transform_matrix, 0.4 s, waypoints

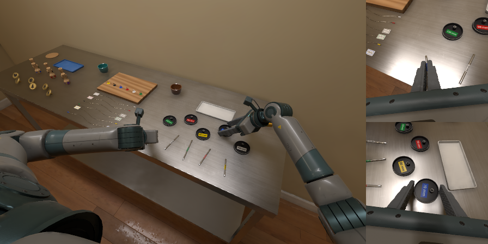R 718 119 906, 15 62 -77, 97 -24 0, 69. L 510 413 911, 56 31 -76, 49 -87 0, 5. Camera 128 40 1525, 62 32 -72, 45 -89 0
right matrix: 0.184 0.971 0.154 0.718 0.745 -0.241 0.622 0.119 0.641 0.000 -0.768 0.906; gripper: 0.069
left matrix: 0.664 0.491 0.565 0.510 0.377 -0.871 0.314 0.413 0.646 0.005 -0.763 0.911; gripper: 0.005

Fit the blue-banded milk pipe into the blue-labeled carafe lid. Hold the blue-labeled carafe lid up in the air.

right matrix: 0.240 0.920 0.309 0.709 0.518 -0.390 0.761 0.146 0.821 -0.022 -0.571 0.973; gripper: 0.059
left matrix: 0.538 0.721 0.437 0.567 0.743 -0.651 0.158 0.320 0.398 0.239 -0.886 1.040; gripper: 0.000
